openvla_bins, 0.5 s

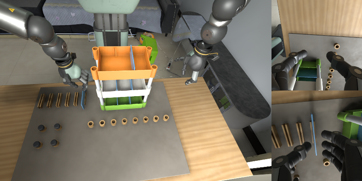R -278 -27 677, 3 54 84, 99 -11 4, 20, tips 0 -20 144, 23 18 147, 0 18 147, -23 18 147. L 235 -63 642, -9 56 82, 11 83 -55, 38, tips 0 29 145, 23 -103 129, 0 -27 147, -23 -102 129. Base. Camera 1458, 9 -56 -82

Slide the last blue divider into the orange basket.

125 142 149 127 127 128 40 128 128 128 128 128 128 128 128 128 128 128 128 128 128 128 128 128 128 77 128 128 128 128 128 128 128 128 128 128 128 128 128 128 128
